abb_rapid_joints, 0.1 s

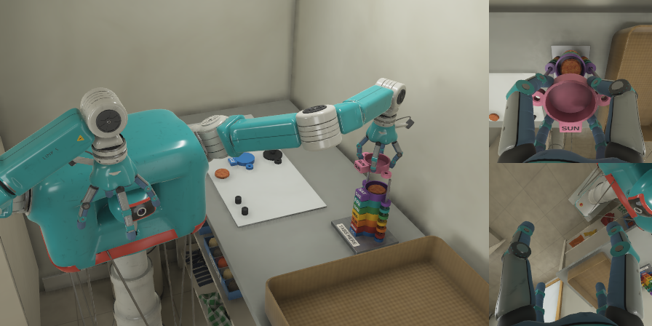R joints 113 40 -52 90 120 -116 -2, 346 -78 1313, 0 0 -100, 0 100 0, 126, tips 0 -73 123, 72 0 123, 0 72 123, -72 0 123. L joints 107 45 102 89 -112 -88 107, 223 694 1133, 0 0 -100, 80 60 0, 70, tips 0 41 123, 41 0 123, 0 -43 123, -43 0 123. Torso joints 491. Base. Camera 1149 -239 1925, -74 40 -54, 47 88 0
T_ROB_R: MoveAbsJ [113.1,39.8,-51.9,90.4,120.2,-115.9,-2.3], vmax, fine, tool0;
T_ROB_R: g_MoveTo 126.1;
T_ROB_R: Set_thumb [0.0,-72.6,123.2];
T_ROB_R: Set_index [72.4,0.0,123.3];
T_ROB_R: Set_middle [0.0,72.4,123.3];
T_ROB_R: Set_ring [-72.4,0.0,123.3];
T_ROB_L: MoveAbsJ [107.4,44.6,101.9,88.7,-112.4,-87.5,106.5], vmax, fine, tool0;
T_ROB_L: g_MoveTo 69.7;
T_ROB_L: Set_thumb [0.0,40.5,122.6];
T_ROB_L: Set_index [40.5,0.0,122.7];
T_ROB_L: Set_middle [0.0,-42.6,123.0];
T_ROB_L: Set_ring [-42.6,0.0,123.0];
Set_torso [490.8];
Set_base [0.0,0.0,0.0];

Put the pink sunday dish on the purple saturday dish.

T_ROB_R: MoveAbsJ [113.0,39.9,-51.9,90.4,120.2,-115.9,-2.3], vmax, fine, tool0;
T_ROB_L: MoveAbsJ [105.5,46.8,103.4,85.0,-111.4,-87.3,107.3], vmax, fine, tool0;
T_ROB_L: g_MoveTo 54.8;
T_ROB_L: Set_thumb [0.0,21.6,117.8];
T_ROB_L: Set_index [13.5,-1.0,114.7];
T_ROB_L: Set_middle [-3.0,-12.6,114.0];
T_ROB_L: Set_ring [-12.7,-1.0,114.0];
